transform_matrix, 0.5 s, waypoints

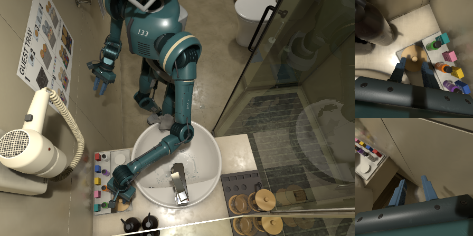R 369 -41 982, 66 14 -74, 20 -98 0, 35. L 581 444 905, 37 11 -92, 33 -94 2, 36. Base. Camera 458 641 1912, -29 -30 -91, -76 64 3
right matrix: 0.722 0.203 0.662 0.369 0.146 -0.979 0.140 -0.041 0.677 -0.004 -0.736 0.982; gripper: 0.035
left matrix: 0.869 0.335 0.365 0.581 0.316 -0.942 0.113 0.444 0.382 0.018 -0.924 0.905; gripper: 0.036
base: 0.000 0.000 0.000

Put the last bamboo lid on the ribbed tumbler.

left matrix: 0.865 0.337 0.372 0.599 0.316 -0.941 0.118 0.439 0.390 0.015 -0.921 0.871
